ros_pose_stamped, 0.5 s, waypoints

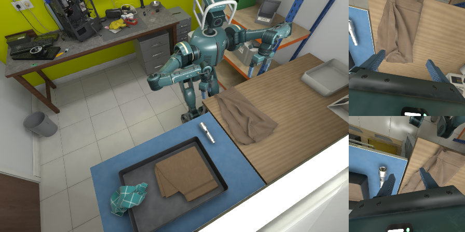R 338 -190 180, 14 8 -99, -51 86 0, 66. L 431 93 317, 14 -1 -99, 2 100 -1, 110. Base. Camera 903 -668 1021, -50 21 -84, 44 90 -4
right_pose: {position: {x: 0.3381, y: -0.1901, z: 0.1798}, orientation: {x: -0.262, y: 0.962, z: 0.022, w: 0.079}}
right_gripper: {position: 0.0659}
left_pose: {position: {x: 0.4313, y: 0.0932, z: 0.3169}, orientation: {x: 0.008, y: 0.997, z: -0.004, w: 0.070}}
left_gripper: {position: 0.1098}
base: {forward: 0.0000, left: 0.0000, turn_left: 0.000}

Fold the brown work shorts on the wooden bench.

right_pose: {position: {x: 0.3382, y: -0.1900, z: 0.1795}, orientation: {x: -0.256, y: 0.963, z: 0.024, w: 0.079}}
left_pose: {position: {x: 0.4974, y: 0.0724, z: 0.2626}, orientation: {x: 0.042, y: 0.994, z: -0.012, w: 0.100}}
left_gripper: {position: 0.0883}
base: {forward: 0.0000, left: -0.0007, turn_left: 0.000}
